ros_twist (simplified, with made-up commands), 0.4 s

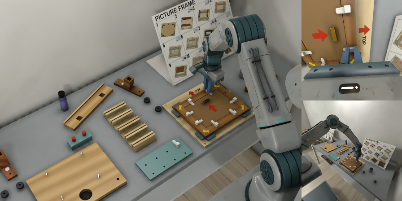R 590 -224 46, 0 0 -100, 100 2 0, 11. Base. Camera -223 643 1224, 55 -40 -73, -58 -81 0

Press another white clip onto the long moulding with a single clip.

twist: {linear: {x: 0.000, y: 0.000, z: 0.008}, angular: {x: 0.00, y: 0.00, z: 0.00}}
gripper: {position: 0.022}
cmd_vel: {linear: {x: 0.000, y: 0.000}, angular: {z: 0.000}}
